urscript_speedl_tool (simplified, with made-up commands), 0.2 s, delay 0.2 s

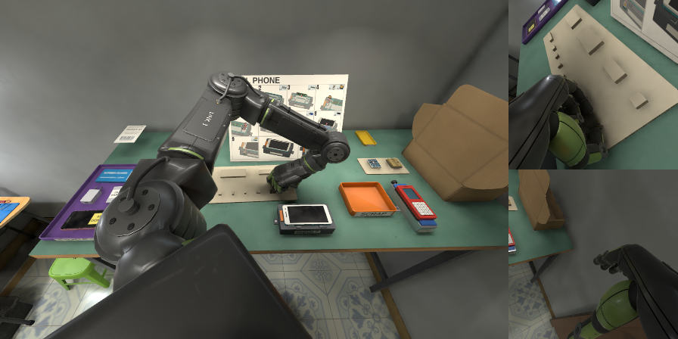R 471 63 -35, 0 100 0, 79 0 62, 96, tips 15 -12 123, 21 106 124, 4 106 125, -13 107 122, -28 104 102. L 95 480 377, -2 100 1, 100 2 -4, 12, tips 18 -28 106, 17 -66 108, 6 -43 72, -10 -41 63, -21 -40 58. Base. Head 52 46. Camera 482, 0 72 69, 100 0 0

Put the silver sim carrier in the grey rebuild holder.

right: speedl(in_tool([0.000, 0.000, 0.000, 0.00, 0.00, 0.00]), a=5)
right: rq_move(0)
right: set_thumb([0.000, 0.000, 0.000])
right: set_index([0.000, 0.000, 0.000])
right: set_middle([0.000, 0.000, 0.000])
right: set_ring([0.000, 0.000, 0.000])
right: set_little([0.000, 0.000, 0.000])
left: speedl(in_tool([-0.001, 0.012, 0.000, 0.00, 0.00, 0.00]), a=5)
left: rq_move(223)
left: set_thumb([0.000, 0.000, 0.000])
left: set_index([0.000, 0.000, 0.000])
left: set_middle([0.000, 0.000, 0.000])
left: set_ring([0.000, 0.000, 0.000])
left: set_little([-0.002, 0.003, 0.007])
set_base([0.000, 0.000, 0.00])
set_head([0.00, 0.00])
